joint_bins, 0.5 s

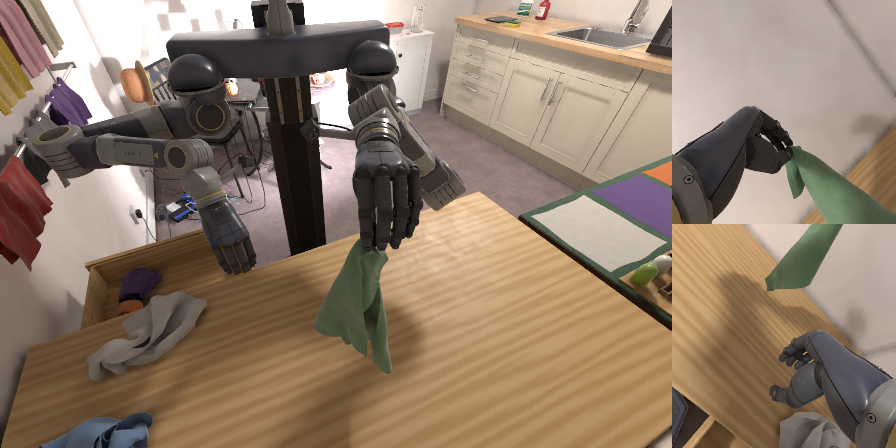R joints 67 85 -91 132 61 -64 43, 386 -150 932, 0 0 -100, 90 44 0, 40, tips 15 19 124, 21 74 125, 4 75 125, -13 75 122, -28 77 109. L joints 21 66 -45 103 13 -72 35, 621 71 1172, 69 -13 -71, -70 13 -71, 0, tips 16 -42 123, 21 -55 125, 4 -54 124, -13 -51 122, -28 -53 109. Torso joints 530. Base. Camera 885 -11 1449, -73 11 -67, 17 99 -3

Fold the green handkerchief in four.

129 127 127 128 127 129 128 107 128 128 128 128 128 128 128 128 128 128 128 128 128 128 128 109 135 122 110 126 139 135 0 128 128 128 128 128 128 128 128 128 128 128 128 128 128 128 129 124 131 142
